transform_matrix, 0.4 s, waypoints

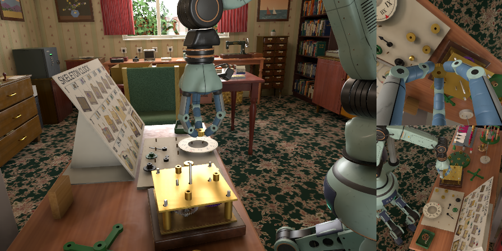R 364 271 150, 0 0 -100, -49 87 0, 19, tips 0 -17 146, 14 8 146, -16 9 146. Base. Camera 200 816 360, 32 -89 -33, -94 -33 -2
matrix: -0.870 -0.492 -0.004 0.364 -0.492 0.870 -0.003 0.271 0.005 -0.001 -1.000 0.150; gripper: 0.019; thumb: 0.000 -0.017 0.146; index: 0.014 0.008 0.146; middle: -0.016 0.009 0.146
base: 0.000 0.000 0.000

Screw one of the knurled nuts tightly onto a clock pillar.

matrix: -0.198 -0.980 -0.004 0.368 -0.980 0.198 0.005 0.363 -0.004 0.005 -1.000 0.150; gripper: 0.004; thumb: 0.000 -0.006 0.140; index: -0.002 0.000 0.137; middle: 0.000 0.000 0.137
